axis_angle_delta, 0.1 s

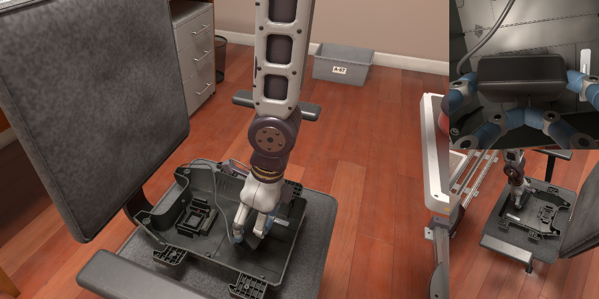R 672 206 544, 6 0 -100, -11 -99 -1, 75, tips 18 -47 146, 18 43 146, -18 5 140, -18 -5 140. Base. Camera 552 634 1085, 33 -72 -61, -91 -41 -1

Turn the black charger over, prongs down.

position: 0.0 -0.2 -0.1; rotation: -0.12 -0.98 0.15 10.0; gripper: 6.0; thumb: 0.0 4.2 -1.1; index: 0.0 -5.7 -2.3; middle: 0.0 -2.8 -1.9; ring: 0.0 2.8 -1.9
